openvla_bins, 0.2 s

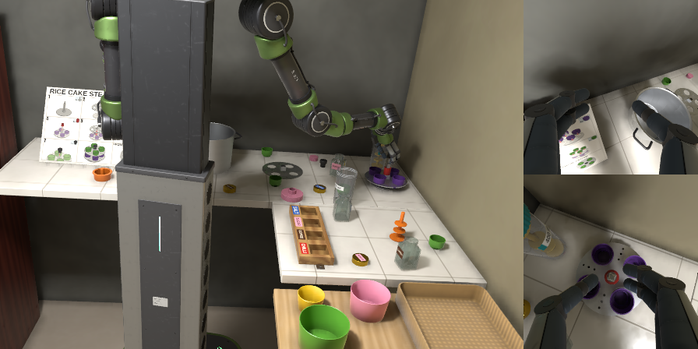R 505 -68 1932, 37 74 56, 49 36 -79, 34, tips 0 -26 145, 12 25 147, -12 25 147. L -399 -376 1877, 25 32 91, 92 23 -33, 60, tips 0 39 145, 12 -38 147, -12 -38 146. Base. Camera 1708, 8 -91 -41

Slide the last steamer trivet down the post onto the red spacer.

129 123 126 128 128 128 69 128 128 128 128 128 128 128 128 128 128 128 128 128 128 128 121 128 128 128 128 128 128 128 128 128 128 128 128
